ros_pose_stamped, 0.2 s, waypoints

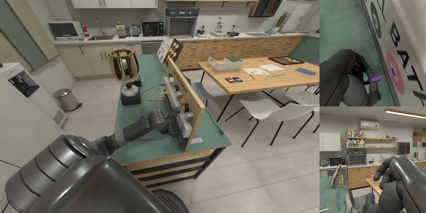R 381 -330 454, 38 79 -49, 78 1 62, 15, tips 17 25 107, 17 68 108, 6 43 75, -10 40 66, -22 39 60. L 379 176 55, 6 -57 -82, -60 -67 43, 0, tips 18 -36 106, 18 -57 108, 6 -45 62, -10 -44 56, -22 -42 51. Base. Head 35 44. Camera 56 49 609, 59 41 -69, 57 -82 0
right_pose: {position: {x: 0.3815, y: -0.3302, z: 0.4538}, orientation: {x: -0.496, y: -0.706, z: -0.499, w: 0.084}}
right_gripper: {position: 0.0155}
right_thumb: {thumb_x: 0.0172, thumb_y: 0.0255, thumb_z: 0.1065}
right_index: {index_x: 0.0172, index_y: 0.0685, index_z: 0.1076}
right_middle: {middle_x: 0.0064, middle_y: 0.0434, middle_z: 0.0747}
right_ring: {ring_x: -0.0098, ring_y: 0.0402, ring_z: 0.0662}
right_little: {little_x: -0.0217, little_y: 0.0390, little_z: 0.0598}
left_pose: {position: {x: 0.3786, y: 0.1759, z: 0.0549}, orientation: {x: 0.906, y: -0.295, z: 0.125, w: 0.275}}
left_gripper: {position: 0.0003}
left_thumb: {thumb_x: 0.0182, thumb_y: -0.0358, thumb_z: 0.1056}
left_index: {index_x: 0.0185, index_y: -0.0567, index_z: 0.1078}
left_middle: {middle_x: 0.0064, middle_y: -0.0454, middle_z: 0.0623}
left_ring: {ring_x: -0.0102, ring_y: -0.0435, ring_z: 0.0558}
left_little: {little_x: -0.0219, little_y: -0.0416, little_z: 0.0506}
base: {forward: 0.0000, left: 0.0000, turn_left: 0.000}
head: {pan: 0.608, tilt: 0.761}

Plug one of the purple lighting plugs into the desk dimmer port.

right_pose: {position: {x: 0.3824, y: -0.3306, z: 0.4534}, orientation: {x: -0.496, y: -0.705, z: -0.499, w: 0.084}}
right_gripper: {position: 0.0153}
right_thumb: {thumb_x: 0.0173, thumb_y: 0.0254, thumb_z: 0.1065}
right_index: {index_x: 0.0172, index_y: 0.0686, index_z: 0.1077}
right_middle: {middle_x: 0.0062, middle_y: 0.0436, middle_z: 0.0752}
right_ring: {ring_x: -0.0099, ring_y: 0.0403, ring_z: 0.0667}
right_little: {little_x: -0.0213, little_y: 0.0390, little_z: 0.0590}
left_pose: {position: {x: 0.3840, y: 0.1696, z: 0.0586}, orientation: {x: 0.906, y: -0.293, z: 0.133, w: 0.274}}
left_gripper: {position: 0.0000}
left_thumb: {thumb_x: 0.0213, thumb_y: -0.0587, thumb_z: 0.0896}
left_index: {index_x: 0.0246, index_y: -0.0348, index_z: 0.0909}
left_middle: {middle_x: 0.0064, middle_y: -0.0454, middle_z: 0.0624}
left_ring: {ring_x: -0.0103, ring_y: -0.0436, ring_z: 0.0557}
left_little: {little_x: -0.0215, little_y: -0.0415, little_z: 0.0506}
head: {pan: 0.607, tilt: 0.759}
